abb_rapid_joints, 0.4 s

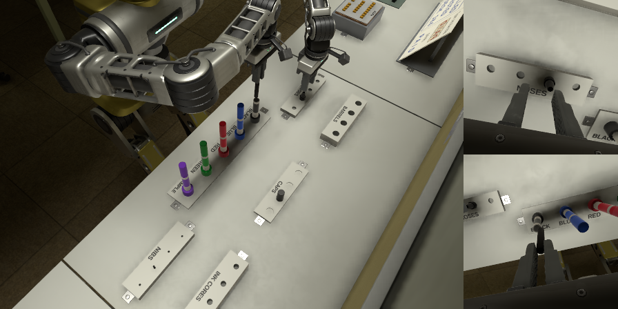R joints 103 -9 -92 92 -77 86 -79, 299 131 206, 0 -1 -100, -1 -100 1, 11. L joints 99 70 -118 115 -95 71 -135, 375 316 74, 0 0 -100, -1 -100 0, 33. Torso joints 363. Base. Camera 667 -479 906, -33 43 -84, 80 60 0
T_ROB_R: MoveAbsJ [102.9,-9.4,-91.6,91.7,-77.1,86.3,-78.6], vmax, fine, tool0;
T_ROB_R: g_MoveTo 10.8;
T_ROB_L: MoveAbsJ [99.2,69.8,-117.7,115.0,-95.2,71.5,-135.2], vmax, fine, tool0;
T_ROB_L: g_MoveTo 32.7;
Set_torso [362.7];
Set_base [0.0,0.0,0.0];

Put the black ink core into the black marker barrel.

T_ROB_R: MoveAbsJ [102.7,-10.9,-91.7,90.8,-77.7,85.7,-78.6], vmax, fine, tool0;
T_ROB_R: g_MoveTo 8.5;
